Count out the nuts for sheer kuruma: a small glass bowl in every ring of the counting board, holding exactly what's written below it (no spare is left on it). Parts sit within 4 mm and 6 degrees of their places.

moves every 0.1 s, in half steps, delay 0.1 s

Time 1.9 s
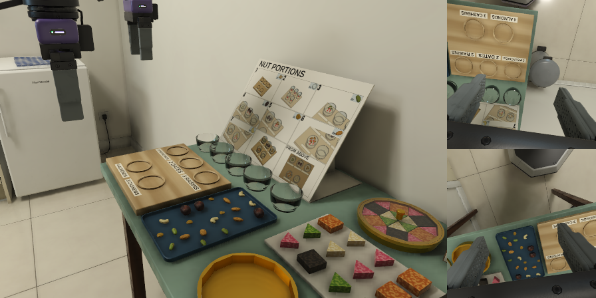C525 R438541372500600500455500589094e443503290 L446533461500600500455500589094e363469472

hold
B501500505
B502500518
L499500503 B503500536
R500500504 B505500551
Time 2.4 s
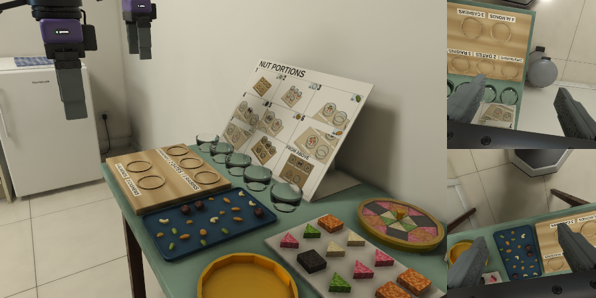C525 R439541375500600500452500588094e445503292 L444532464500600500452500588094e362469472

B506500562
L498500504 B507500567
B507500566
B506500560
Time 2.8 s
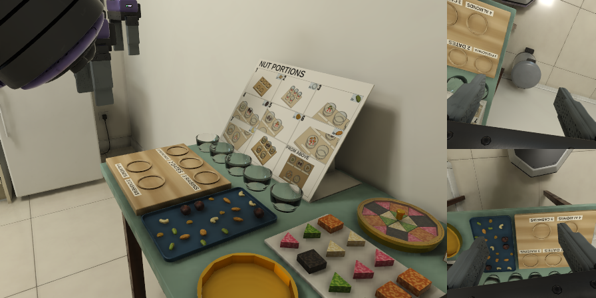C525 R440541394500600500437500577094e461503312 L429533483500600500437500577094e348469475

B505500549
B503500534
B502500516
R500500496 L502500496
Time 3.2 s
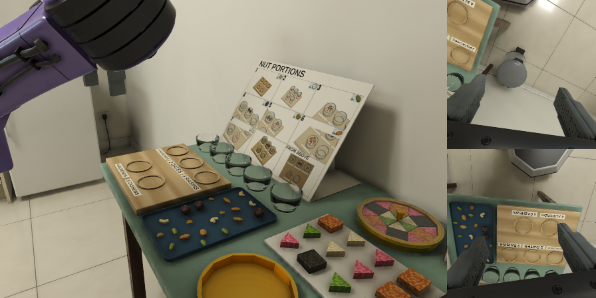C525 R439541407500600499427500569094e472503330 L417533493500600500427500569094e336469475

hold
R501500497 L503500498
hold
hold
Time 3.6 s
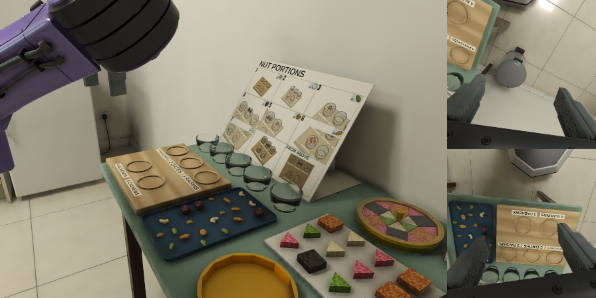C525 R440541406500600500427500569094e472503331 L417533493500600500427500569094e335469475

hold
hold
R521524517500524500500
R542550539500550500500
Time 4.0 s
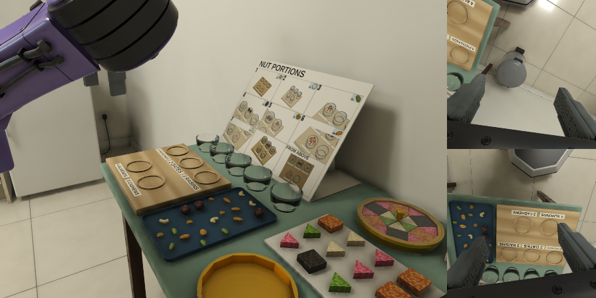C525 R440541406500600500427500569094e472503331 L417533493500600500427500569094e336469475

R569584565500582500500
R588608584500606500500
R600624592502622499500
R604628595502626499500
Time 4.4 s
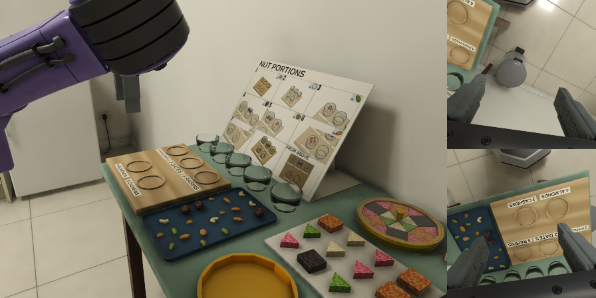C525 R450553416499600499463501593094e475505335 L417533493500600500427500569094e336469475

R596616586502614499500
R579598570502594499500
R552566547501564497500
hold
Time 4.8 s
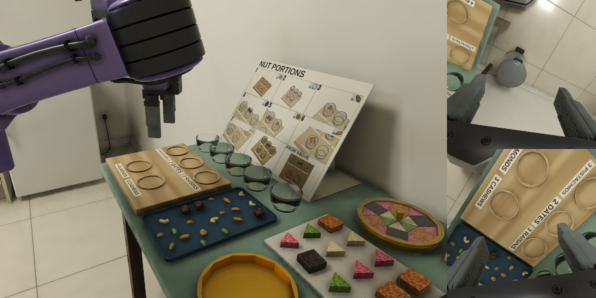C525 R464571429499600499521501598094e479510346 L417533493500600500427500569094e336469475

hold
hold
hold
R501500502502500499500
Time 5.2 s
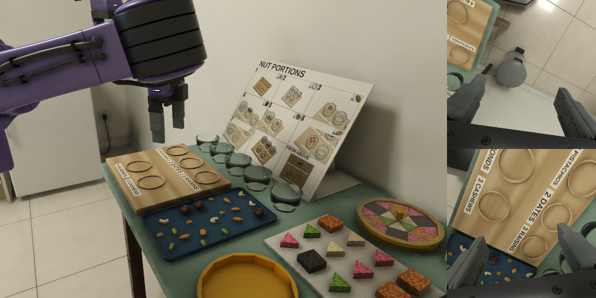C525 R466574431500600499531501595094e479511349 L417532493500600500427500569094e336469475

hold
R504502500
R527508497
R558516494
R601528490
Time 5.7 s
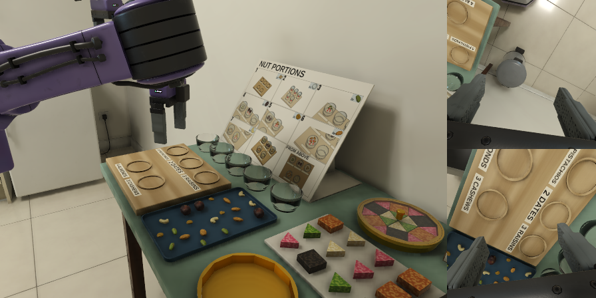C525 R468574431500600500531500595094e479511348 L417532493500600500427500569094e336469475

R636538486e506530487
R660546482e506530491
R671550480
R675550480
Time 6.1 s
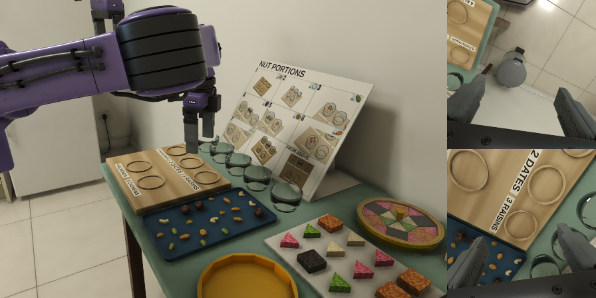C525 R486579429500600500531500595094e480515346 L417533493500600500427500569094e336469475

R669548481
R647542484
R617532486
R576520492
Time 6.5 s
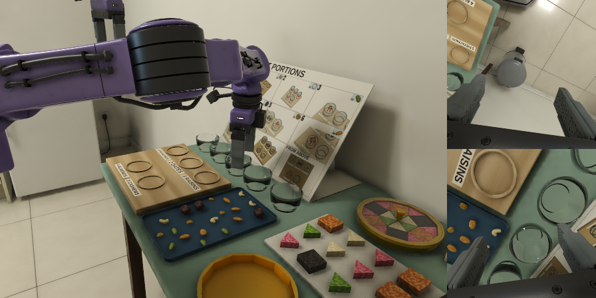C525 R514588426499600500531500595094e481518350 L417533493500600500427500569094e336469475

hold
R516504499
hold
hold
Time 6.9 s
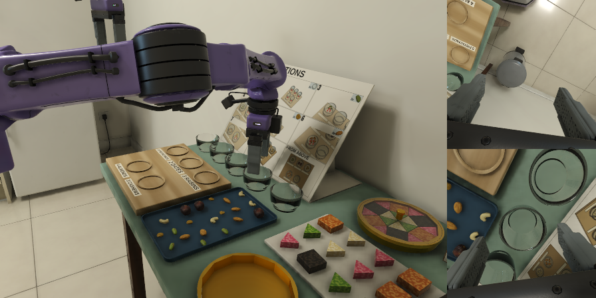C525 R521589425500600500531500595094e481519353 L417532493500600500427500569094e336469475

hold
R501516502500500500496
R501534502
R501550502
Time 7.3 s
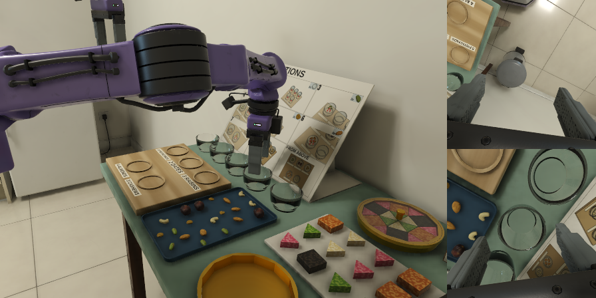C525 R521591425500600500531500595090e481520353 L417533493500600500427500569094e336469475

R501556502
R501544502
R500530500
hold
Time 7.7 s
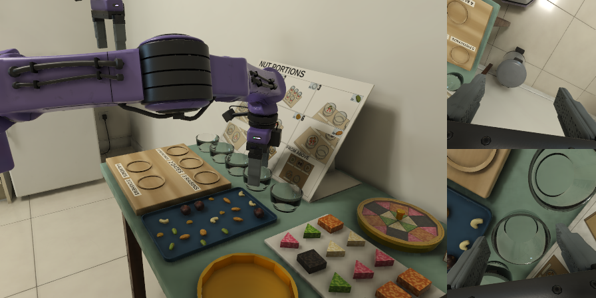C525 R522598426500600500531500595090e482523355 L417533493500600500427500569094e336469475

hold
hold
hold
R500500500500500500479
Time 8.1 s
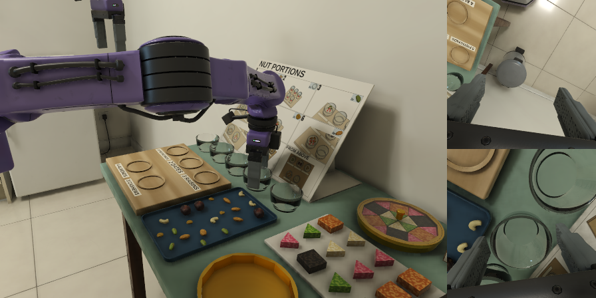C525 R522600426500600500531500595090e482523355 L417533493500600500427500569094e336469475

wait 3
R500500500500500500495
hold
hold
R500468500
R496434500
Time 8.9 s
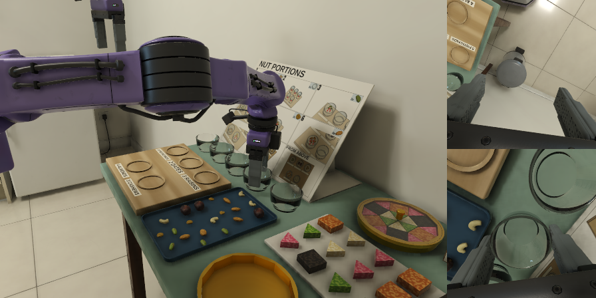C525 R522600426500600500531500595073e482523355 L417533493500600500427500569094e336469475

R479402501500498500500
R453392502500496500500
R408416502500494500500
R369450504498490501500
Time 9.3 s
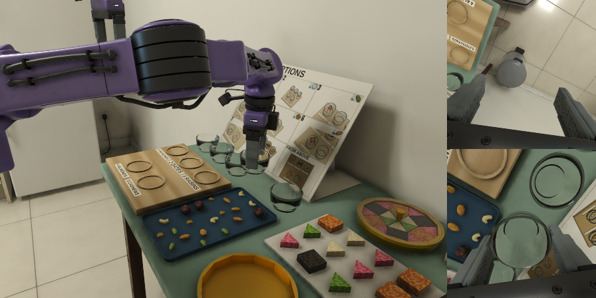C525 R518586426501600500530499595073e481518352 L417533493500600500427500569094e336469475

R345478503498488501500
R345496503499488503500e496502464
R384522501
R429546501
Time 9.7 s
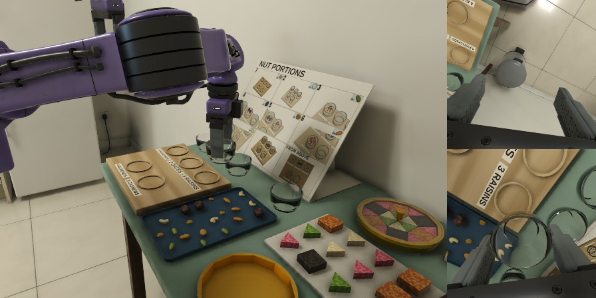C525 R496582427501600500525500597073e480515345 L417533493500600500427500569094e336469475

R467568500
R487578499500498500500
R494562499
R497538499
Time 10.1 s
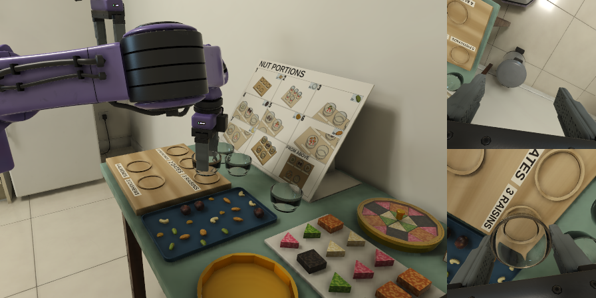C525 R490592427500600500523500597073e481519345 L417533493500600500427500569094e336469475

hold
hold
hold
hold
R500500500500500500510
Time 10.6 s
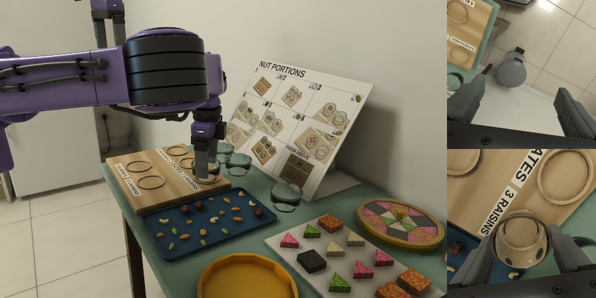C525 R489595427500600500523500597073e481520345 L417532493500600500427500569094e336469475

R500500500500500500509
hold
hold
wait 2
R500486500
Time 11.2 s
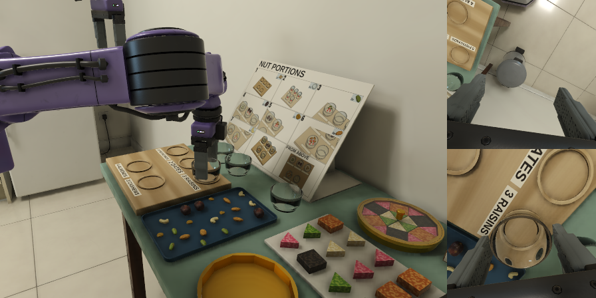C525 R490595427500600500523500597082e481520346 L417533493500600500427500569094e336469475

R500472500
R502460499
R510460493
R544470476500498500500
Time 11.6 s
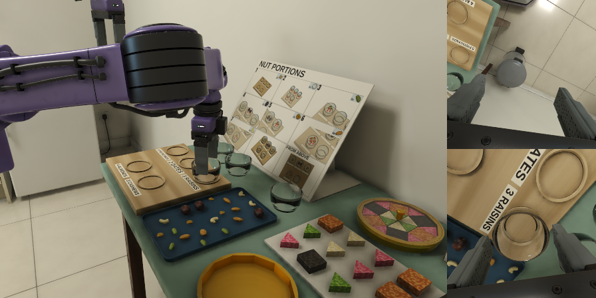C525 R490591427501600500523500597082e481519345 L417533493500600500427500569094e336469475

R586484456500496500500
R626494437498494501500
R651498424498492501512
R664500418500490500500
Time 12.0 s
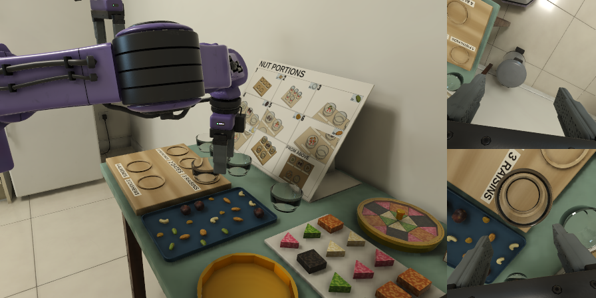C525 R503588420500600500521500598082e480519341 L417533493500600500427500569094e336469475

R664502415500490500500
R648504423
R622508435499494498500
R580508458
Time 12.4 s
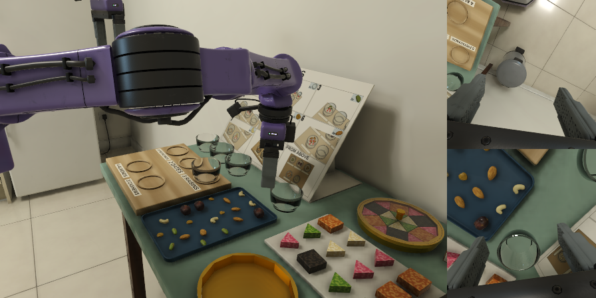C525 R527589408499600500516500599094e480519340 L417532493500600500427500569094e336469475

R542504477
hold
hold
hold
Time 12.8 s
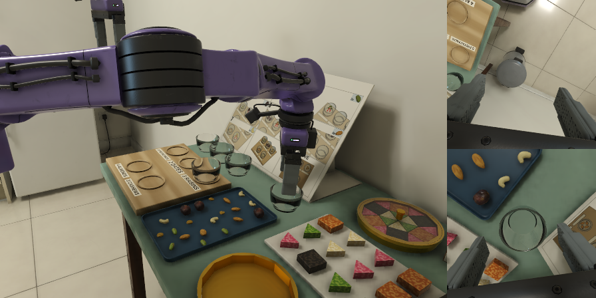C525 R535589404500600500515500599094e480520342 L417533493500600500427500569094e336469475

hold
R504518502500500500496
R505536504
R505552504
R502556503
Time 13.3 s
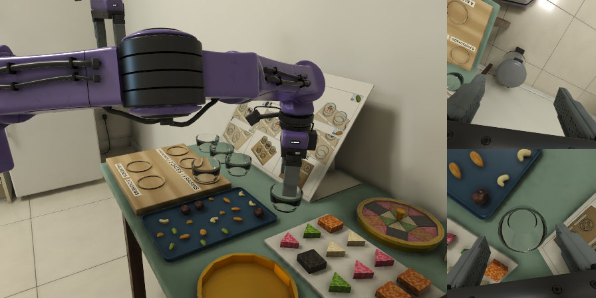C525 R535592404500600500515500599090e480521342 L417532493500600500427500569094e336469475

R501546502
R500530500
hold
hold
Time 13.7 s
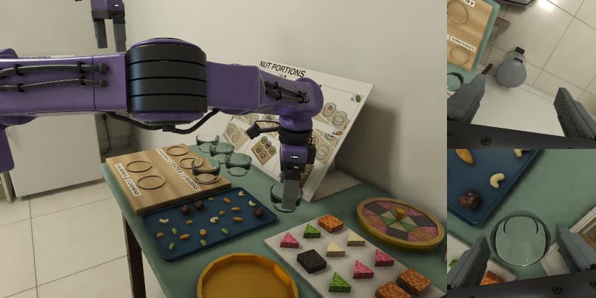C525 R536599404500600500515500599090e481523344 L417533493500600500427500569094e336469475

hold
hold
R499500498500500500479
hold
hold
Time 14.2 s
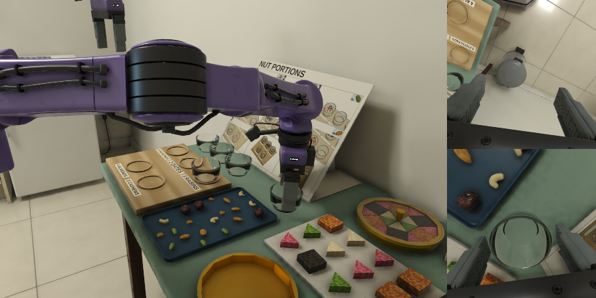C525 R536600404500600500514500599088e481524344 L417533493500600500427500569094e336469475

hold
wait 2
R500468500
R497436502
R482404505e492474477
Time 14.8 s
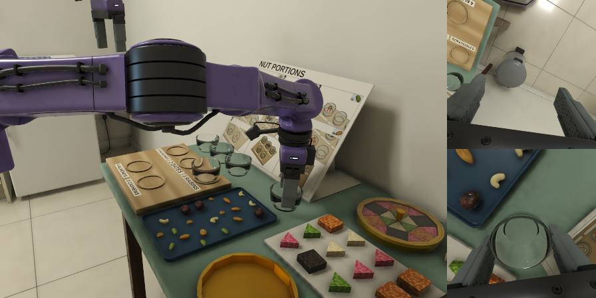C525 R536599404500600500515500599072e481523344 L417533493500600500427500569094e336469475

R456394509
R419416514
R385448522
R357476526
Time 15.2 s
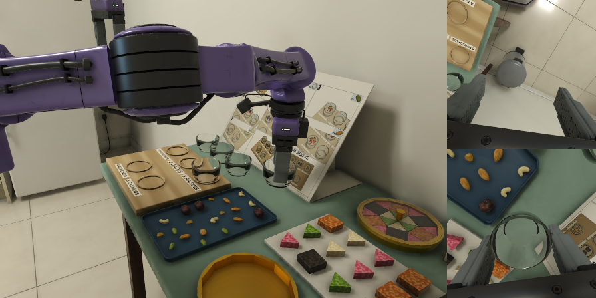C525 R528583406501600500514500599072e479519339 L417533493500600500427500569094e336469475

R340492530
R333498532
R328500533
R325500532
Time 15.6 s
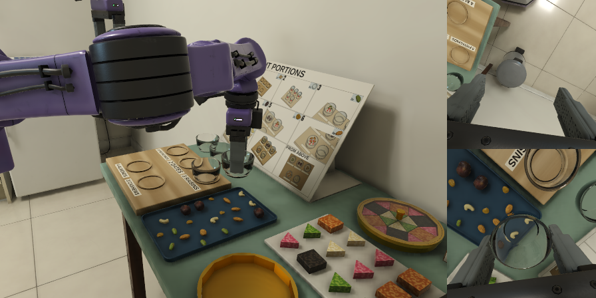C525 R505582410501600500515500599072e477519332 L417533493500600500427500569094e336469475

R325500532
R325500532
R330500532
R344500527e511492543
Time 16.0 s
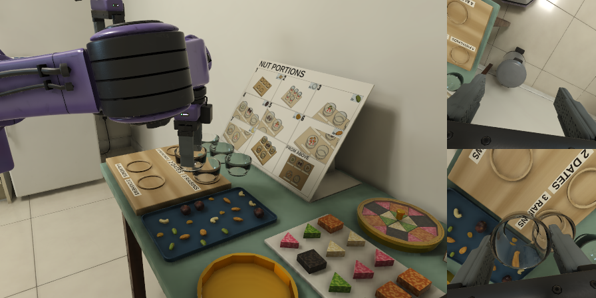C525 R478581416501600500515500599072e477518332 L417533493500600500427500569094e336469475

R367506522e511492546
R405526516e511504538
R442552509
R470572505
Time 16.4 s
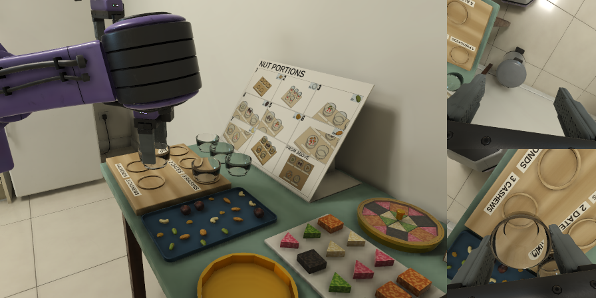C525 R459583419501600500515500599072e479516338 L417533493500600500427500569094e336469475

R487578501
R493560500
R497536499
hold
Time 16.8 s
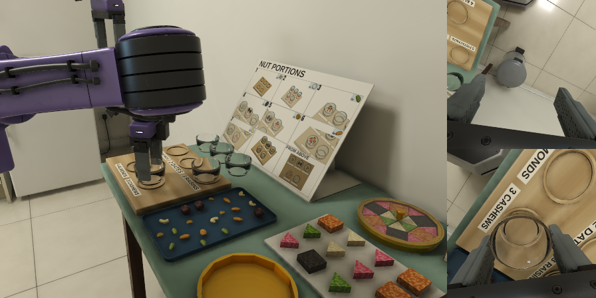C525 R456594420500600500515500599072e480520342 L417533493500600500427500569094e336469475

hold
R500502500
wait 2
R500502500500500500510
hold
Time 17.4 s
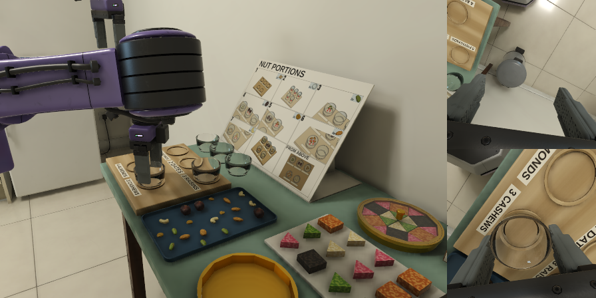C525 R456595420500600500515500599072e480520342 L417532493500600500427500569094e336469475

hold
hold
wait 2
R500468500
R507438503
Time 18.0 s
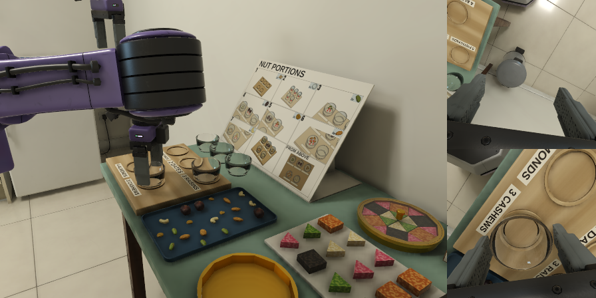C525 R456595420500600500515500599082e480520342 L417533493500600500427500569094e336469475

R534412516
R568408532500504500500
R608432549500506500500
R637460564500506500512
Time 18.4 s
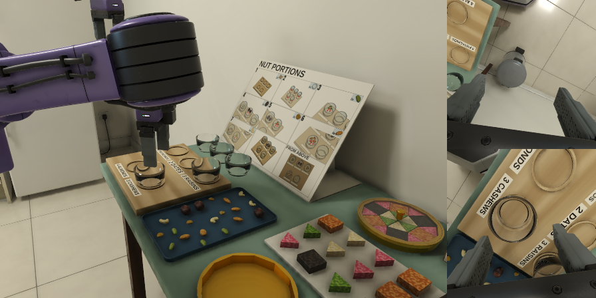C525 R462583422500600500515500599082e479516341 L417532493500600500427500569094e336469475

R656484571500508500500
R665498574500508500500
R665518574500508500500
R661538572501506497500
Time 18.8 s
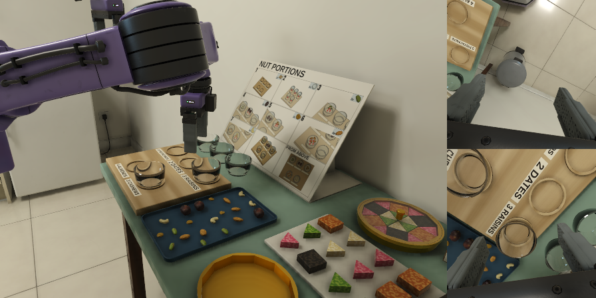C525 R486580433499600500519501598094e480513349 L417533493500600500427500569094e336469475

R640554562501506497500
R611558550
R572544530
hold
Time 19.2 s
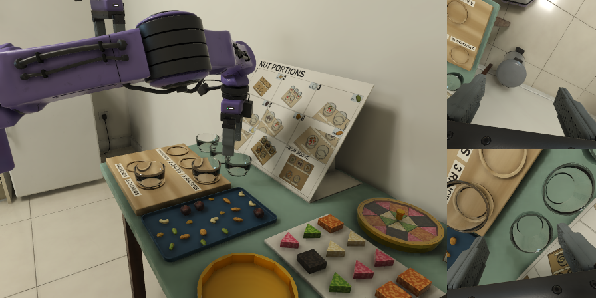C525 R507587443499600499522501597094e480516364 L417533493500600500427500569094e336469475

R515512505
hold
hold
hold
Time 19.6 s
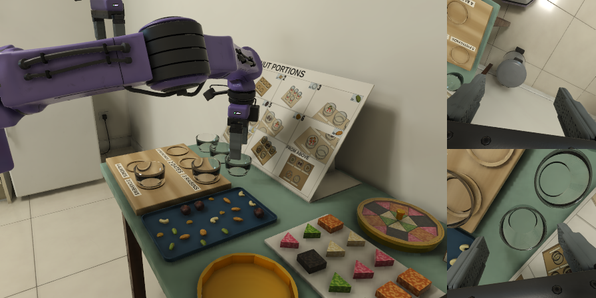C525 R510589444500600500522500597094e480518367 L417532493500600500427500569094e336469475

R501518502500502500496
R502536503
R502552503
R501556502e503534505
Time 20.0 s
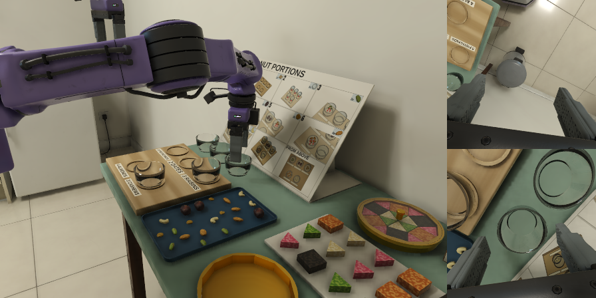C525 R510592444500600500523500597090e480519368 L417532493500600500427500569094e336469475

R501546502
R500530500
hold
hold
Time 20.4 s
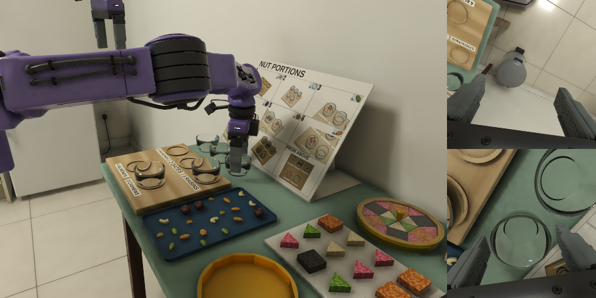C525 R511599444500600500523500597090e481524369 L417533493500600500427500569094e336469475

hold
hold
R500500500500500500479
hold
hold
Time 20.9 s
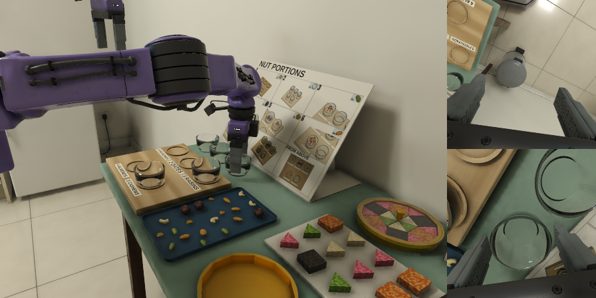C525 R511600444500600500523500597073e481524369 L417533493500600500427500569094e336469475

hold
R500500500500500500495
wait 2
R500468500
R496436500
R472406501
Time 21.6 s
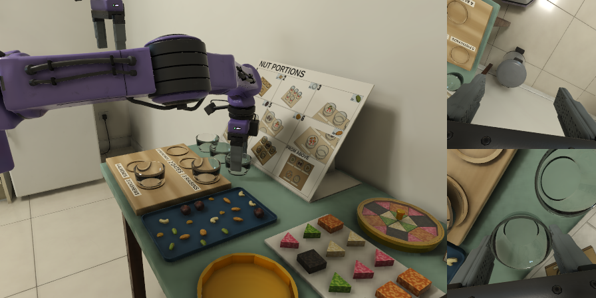C525 R511598444500600500523500597073e481524369 L417533493500600500427500569094e336469475

R442396502
R399418506
R367448508
R349476510
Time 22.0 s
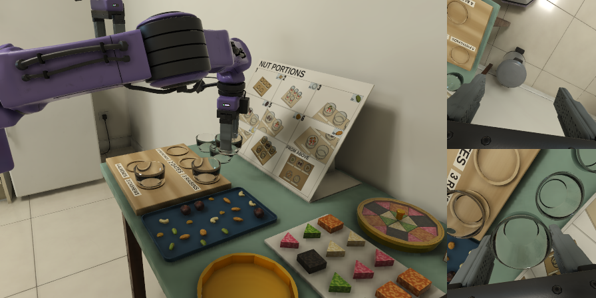C525 R501584445500600500523500597073e480517365 L417532493500600500427500569094e336469475

R351496509
R387522506
R430548502
R469570501
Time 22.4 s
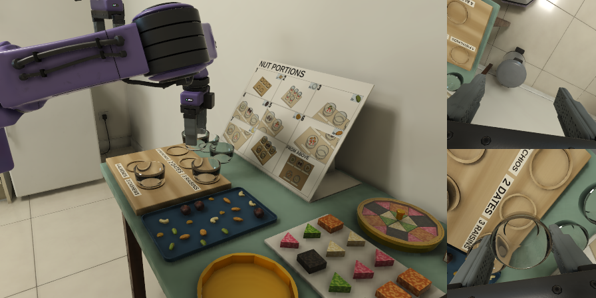C525 R480584447500600500523500597073e480514364 L417532493500600500427500569094e336469475

R488576500
R496560500
R497536499
hold
